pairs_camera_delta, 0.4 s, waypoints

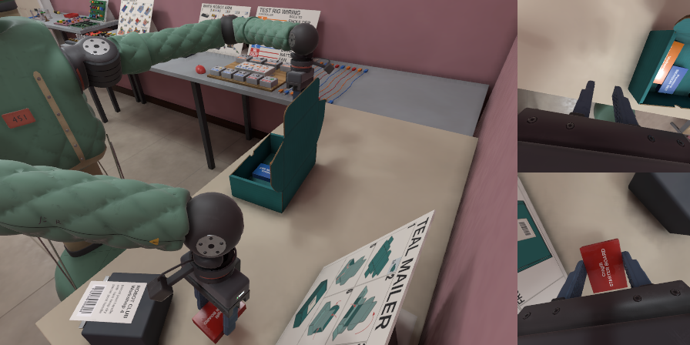R -75 246 527, -5 84 54, -76 -38 53, 56. L 131 -214 1000, -1 86 51, -49 44 -75, 30. Base. Camera 586, -6 -78 -62

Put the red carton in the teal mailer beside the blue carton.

R: position x=-2 y=-87 z=+28 rotation rx=+0.6 ry=-20.0 rz=-16.7 grip=-10 | L: position x=+0 y=+0 z=+0 | base forward=+0 left=+0 turn_left=+0.0
